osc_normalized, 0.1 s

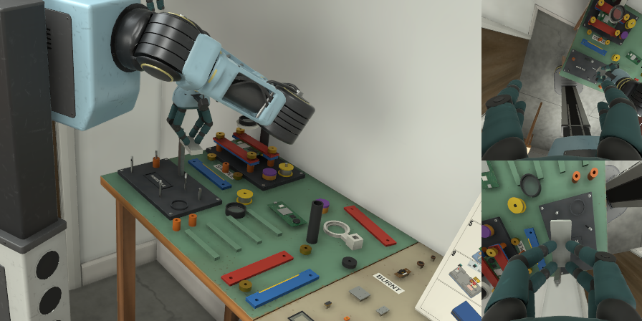R 353 -100 159, 0 0 -100, -82 58 0, 12, tips 19 -15 131, 19 13 131, -19 13 131, -19 -15 131. L 398 107 439, 0 0 -100, 0 -100 0, 112, tips 19 66 131, 19 -66 131, -19 -66 131, -19 66 131. Base. Camera -737 -825 759, 79 42 -45, 50 -86 8

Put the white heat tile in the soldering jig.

[-0.002, 0.119, -0.048, -0.003, -0.004, 0.058, 1.00, 0.000, 0.000, 0.000, 0.000, 0.000, 0.000, 0.000, 0.000, 0.000, 0.000, 0.000, 0.000, 0.000, 0.000, 0.000, 0.000, 0.000, 0.000, -1.00, 0.000, 0.000, 0.000, 0.000, 0.000, 0.000, 0.000, 0.000, 0.000, 0.000, 0.000, 0.000, 0.000, 0.000, 0.000]
